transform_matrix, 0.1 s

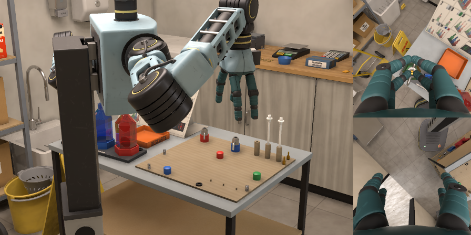R 240 -339 485, 0 0 -100, 0 100 0, 112, tips 19 -66 131, 19 66 131, -19 66 131, -19 -66 131. L -60 756 299, 20 54 -82, 94 -33 1, 0, tips 18 5 130, 19 -8 130, -19 -9 132, -19 9 132. Base. Camera -156 -1362 839, 23 92 -33, 97 -25 -1
right matrix: -1.000 0.000 -0.001 0.240 0.000 1.000 0.000 -0.339 0.001 0.000 -1.000 0.485; gripper: 0.112; thumb: 0.019 -0.066 0.131; index: 0.019 0.066 0.131; middle: -0.019 0.066 0.131; ring: -0.019 -0.066 0.131
left matrix: 0.261 0.945 0.198 -0.060 0.776 -0.327 0.539 0.756 0.574 0.013 -0.819 0.299; gripper: 0.000; thumb: 0.018 0.005 0.130; index: 0.019 -0.008 0.130; middle: -0.019 -0.009 0.132; ring: -0.019 0.009 0.132
base: 0.000 0.000 0.000

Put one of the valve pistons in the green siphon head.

right matrix: -1.000 0.000 -0.001 0.240 0.000 1.000 0.001 -0.339 0.001 0.001 -1.000 0.485
left matrix: 0.261 0.945 0.197 -0.060 0.776 -0.327 0.539 0.756 0.574 0.012 -0.819 0.297; thumb: 0.018 0.003 0.129; index: 0.019 -0.005 0.128; middle: -0.019 -0.002 0.129; ring: -0.019 0.003 0.129
